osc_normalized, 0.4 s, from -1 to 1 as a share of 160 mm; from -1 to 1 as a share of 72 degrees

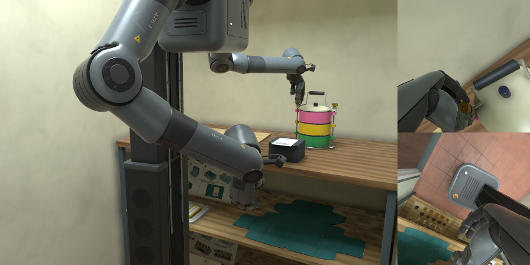R 189 -6 887, 14 92 -36, -29 -31 -91, 35, tips 17 21 124, 26 72 125, 6 73 124, -15 73 121. L 222 765 1046, -1 -2 -100, -11 -99 2, 16, tips 17 -32 123, 25 -65 124, 6 -64 124, -13 -40 62. Base. Camera 355 -884 1244, -35 91 -21, 93 36 -1

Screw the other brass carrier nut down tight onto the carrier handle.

[0.000, 0.000, 0.000, 0.000, 0.000, 0.000, 0.28, 0.000, 0.000, 0.000, 0.000, 0.000, 0.000, 0.000, 0.000, 0.000, 0.000, 0.000, 0.000, -0.022, 0.007, -0.004, -0.006, -0.011, -0.585, 0.97, -0.002, 0.022, 0.006, 0.000, 0.000, 0.000, 0.000, -0.008, 0.000, -0.001, -0.007, -0.022, 0.001, 0.000, -0.001]
